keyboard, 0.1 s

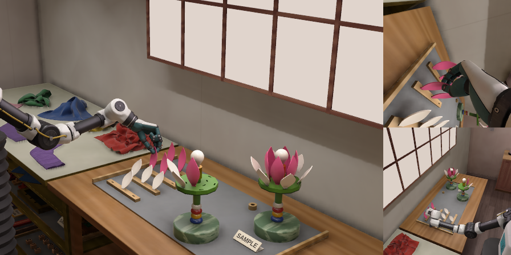R -140 812 2041, 38 81 -44, 78 -3 62, 0, tips 15 40 125, 23 54 125, 6 53 126, -10 41 65, -22 39 59. Base. Camera 915, 0 33 94, 100 -1 0

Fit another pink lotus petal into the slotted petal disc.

> r7 ring 0 0 -1 little 1 0 -1
